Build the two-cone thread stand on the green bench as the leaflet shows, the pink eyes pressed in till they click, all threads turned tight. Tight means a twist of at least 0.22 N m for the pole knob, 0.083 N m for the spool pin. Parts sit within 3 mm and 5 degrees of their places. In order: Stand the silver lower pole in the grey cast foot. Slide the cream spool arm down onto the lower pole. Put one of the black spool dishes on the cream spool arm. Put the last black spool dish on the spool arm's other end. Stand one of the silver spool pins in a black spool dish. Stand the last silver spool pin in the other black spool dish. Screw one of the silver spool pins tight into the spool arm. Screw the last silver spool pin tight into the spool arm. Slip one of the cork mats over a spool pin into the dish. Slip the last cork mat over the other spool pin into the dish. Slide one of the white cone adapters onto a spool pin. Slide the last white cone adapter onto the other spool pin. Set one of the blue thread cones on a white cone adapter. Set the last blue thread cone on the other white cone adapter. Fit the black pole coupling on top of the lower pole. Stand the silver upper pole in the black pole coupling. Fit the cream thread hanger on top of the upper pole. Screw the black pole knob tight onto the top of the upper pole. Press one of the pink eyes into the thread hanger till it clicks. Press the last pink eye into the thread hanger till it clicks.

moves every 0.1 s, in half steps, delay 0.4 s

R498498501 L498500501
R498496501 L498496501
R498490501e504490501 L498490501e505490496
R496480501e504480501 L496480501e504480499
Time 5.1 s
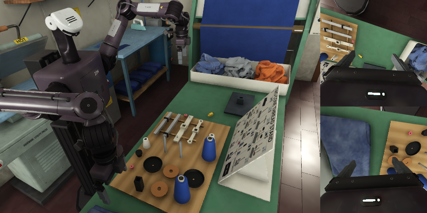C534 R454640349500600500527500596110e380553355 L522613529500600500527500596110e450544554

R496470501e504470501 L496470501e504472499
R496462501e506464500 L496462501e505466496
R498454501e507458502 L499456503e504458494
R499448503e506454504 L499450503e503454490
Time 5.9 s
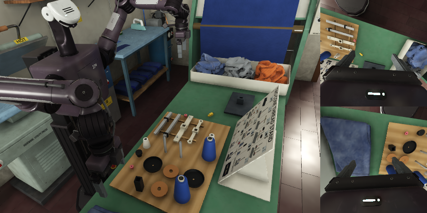C534 R454629349500600500527500596110e380545355 L522602530500600500527500596110e450535554

R498458501e506458500 L496458501e505458496
R496456501e504456501 L496456501e505458496
R496456501e505456502 L498456501e504458494
R499458503e507458502 L498458501e505460496
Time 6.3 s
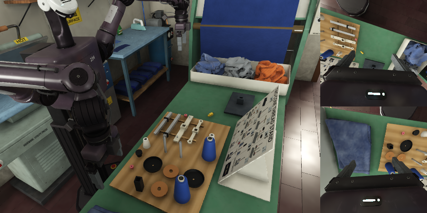C534 R454619349500600500527500596110e380535356 L522593529500600500527500596110e450526553

R499460503e506460500 L496462501e506462498
R498458501e506460500 L499460503e505460496
R496458501e506458500 L499460503e505460496
R496458501e506458500 L496458501e505460496
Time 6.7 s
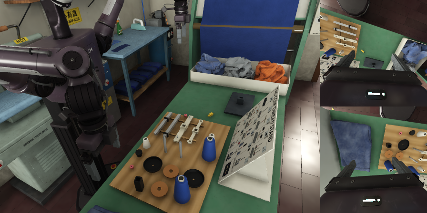C534 R454610349500600500527500596110e379526356 L522583529500600500527500596110e450516553

R496458501e507458502 L496458501e504460494
R498458501e507458502 L498456501e504460494
R498458501e507458502 L498458501e505460496
R498460501e506458500 L496460501e505460496
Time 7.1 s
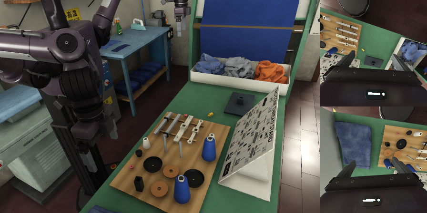C534 R454602349500600500527500596110e380517356 L522576529500600500527500596110e450507553

R498460501e506458500 L496460501e505460496
R496458501e506458500 L498458501e505460496
R496456501e506458500 L499458503e505460496
R497456503e506458500 L497458503e504460494
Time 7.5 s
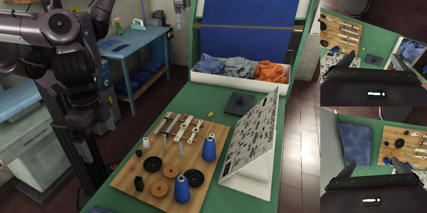C534 R454593349500600500527500596110e380508356 L522566529500600500527500596110e450498553

R499460503e506460500 L496460501e505460496
R498468501e508462499 L496468501e506464500
R498478501e508470497 L498478501e507472502
R496488501e506484500 L498488501e506486498
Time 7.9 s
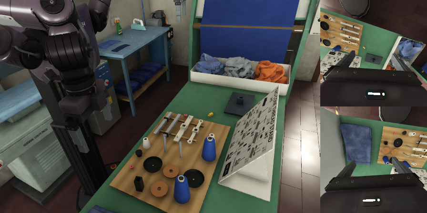C534 R454584349500600500527500596110e379499355 L522557529500600500527500596110e450489553

hold
hold
hold
hold
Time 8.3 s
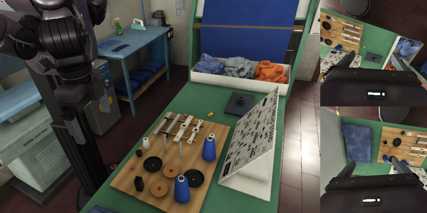C534 R454577349500600500527500596110e380491355 L522550529500600500527500596110e450481554

hold
R496498501
R493500498500498500500
R488502491501494497500
R483506487501490497500
R477510485503488497500
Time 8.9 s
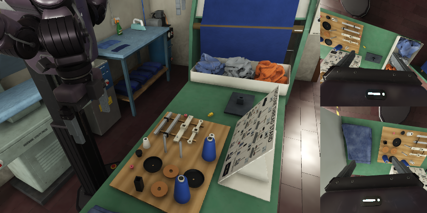C534 R454577349500600500527500596110e380491355 L522550529500600500527500596110e450481554

R475514484502486495500
R470520483504480494500
R467526486504476494500
R467534491506472493500e468536482
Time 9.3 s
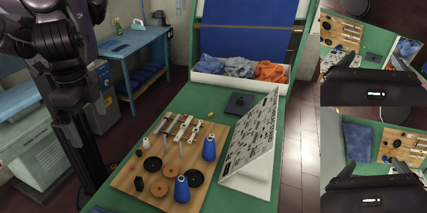C534 R451578347501600501521499598110e377492354 L522550529500600500527500596110e450481554

R470540498508468493500e469544479
R470546507507462491500e472550481
R474554516507456491500e473556480
R483558530509452488500e480562480
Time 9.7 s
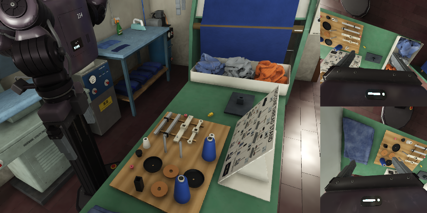C534 R445584344505600505505494600110e370497352 L522550529500600500527500596110e450481554

R491560544510446486500e486568480
R497562556509440484500e492574479
R506560568508434482500e505576479
R513558582508426480500e518578479
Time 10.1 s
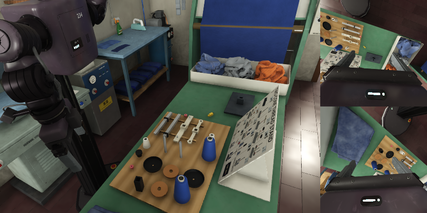C534 R440595345509599514474489596110e362508347 L522550529500600500527500596110e450481554

R519552593506422476500e525578480
R522546601506418475500e537574484
R525538604502414471500e548570485
R522532607500410470500e557566488
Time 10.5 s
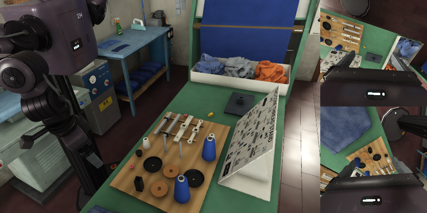C534 R441609358512596527432488572110e359523343 L522550529500600500527500596110e450481554

R520524606497408469500e567548490
R516518601495408470500e574532494
R510514597493404469500e582522498
R503512584491406469500e577514502
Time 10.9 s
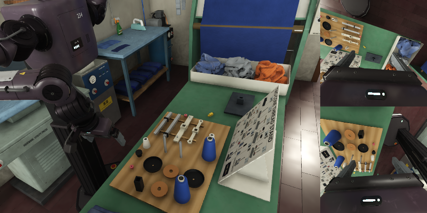C534 R446619380510592537401504516110e367538340 L522550529500600500527500596110e450481554

R496510572488408473500e579506505
R492510558487412475500e577496508
R490508542485414476500e572484510
R487508528484418478500e569474513
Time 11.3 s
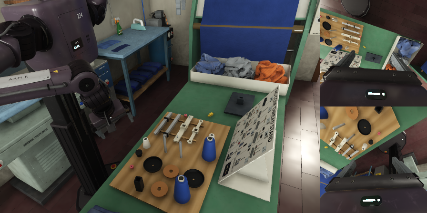C534 R450623401504592538419525448110e382546339 L522550529500600500527500596110e450481554

R487508517483424483500e562468513
R488508507482430485500e557468515
R489506498483436487500e548466514
R490504491483444489500e540466517
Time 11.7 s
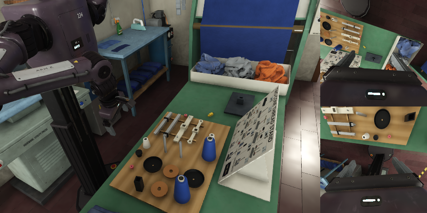C534 R448625413499596528475527407110e398545340 L522550530500600500527500596110e450481554

R491502488485450493500e536470517
R493502486485458495500e531472516
R494502485488466496500e524476514
R495500487489472498500e521482511
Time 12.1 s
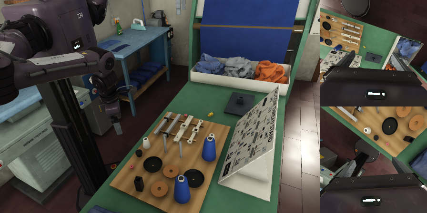C534 R446627413498599514528514405110e410538343 L522550530500600500527500596110e450481554

R494500489491480499500e516488509
R495500493495488498500e508490505
hold
R497498499
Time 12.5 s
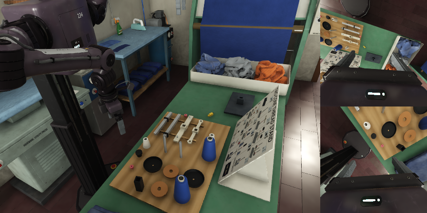C534 R445628411499600504553504416110e416532346 L522550530500600500527500596110e450481554

hold
hold
hold
hold
hold
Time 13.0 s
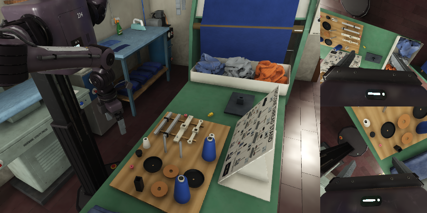C534 R445628409500600500562500422110e418530348 L522550530500600500527500596110e450481554

hold
R496498499
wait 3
L496498501
L496498506
L494498513497502499500
L493496522497504497500
L492494531497504497500
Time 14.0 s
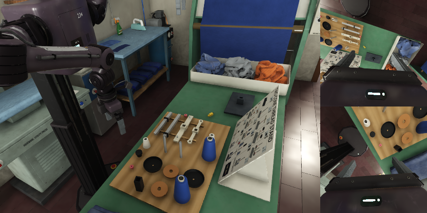C534 R445628409500600500562500421110e417530347 L522550530500600500527500596110e450481554

L490496538495506498500
L490498542494508496500
L487500547494510496500
L484502550492512495500
